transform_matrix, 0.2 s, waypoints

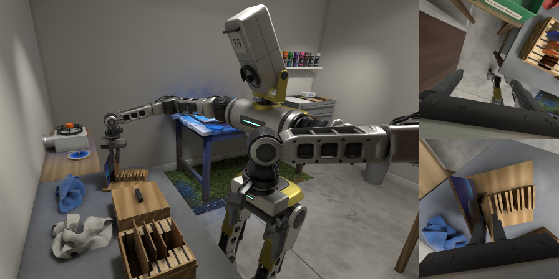R 422 -589 118, 0 0 -100, -88 48 0, 15. L 400 280 281, 0 0 -100, 0 -100 0, 110. Base. Camera 737 530 650, -59 -72 -35, -78 62 4
right matrix: -0.477 -0.879 -0.001 0.422 -0.879 0.477 0.000 -0.589 0.000 0.001 -1.000 0.118; gripper: 0.015
left matrix: 1.000 -0.001 0.000 0.400 -0.001 -1.000 0.000 0.280 0.000 0.000 -1.000 0.281; gripper: 0.110
base: 0.000 0.000 0.000

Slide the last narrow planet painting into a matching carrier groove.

right matrix: -0.477 -0.879 0.000 0.422 -0.879 0.477 0.000 -0.589 0.000 0.000 -1.000 0.118; gripper: 0.000
left matrix: 1.000 -0.001 0.000 0.400 -0.001 -1.000 -0.001 0.280 0.000 0.001 -1.000 0.281
